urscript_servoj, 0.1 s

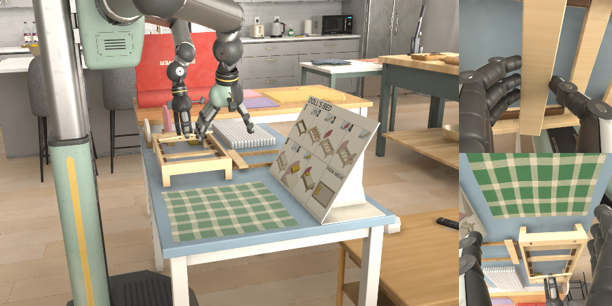R joints 111 87 -124 139 -69 0 -39, 314 -300 227, 1 26 -97, -100 1 0, 126, tips 0 -75 145, 23 74 147, 0 74 147, -23 74 147. L joints 82 46 -125 137 -51 -35 -104, 282 152 108, 6 -17 -98, -4 -98 17, 29, tips 0 24 144, 23 -23 146, 0 -23 146, -23 -23 146. Torso joints 804. Base. Camera 15 -1417 534, 26 92 -31, 96 -28 -3
servoj([1.9425, 1.5176, -2.1683, 2.4314, -1.1982, 0.0002, -0.6784]) # right
rq_move(0) # right
set_thumb([0.000, -0.075, 0.145]) # right
set_index([0.023, 0.074, 0.147]) # right
set_middle([0.000, 0.074, 0.147]) # right
set_ring([-0.023, 0.074, 0.147]) # right
servoj([1.4248, 0.8012, -2.1860, 2.3878, -0.8853, -0.6167, -1.8231]) # left
rq_move(196) # left
set_thumb([0.000, 0.024, 0.144]) # left
set_index([0.023, -0.023, 0.146]) # left
set_middle([0.000, -0.023, 0.146]) # left
set_ring([-0.023, -0.023, 0.146]) # left
set_torso([0.804])
set_base([0.000, 0.000, 0.0000])

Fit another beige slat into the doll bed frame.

servoj([1.4037, 0.7989, -2.1866, 2.3711, -0.8630, -0.6330, -1.8406]) # left
rq_move(226) # left
set_thumb([0.000, 0.001, 0.135]) # left
set_index([0.023, -0.008, 0.141]) # left
set_middle([0.000, -0.010, 0.142]) # left
set_ring([-0.023, -0.010, 0.142]) # left
set_base([0.000, 0.000, -0.0001])
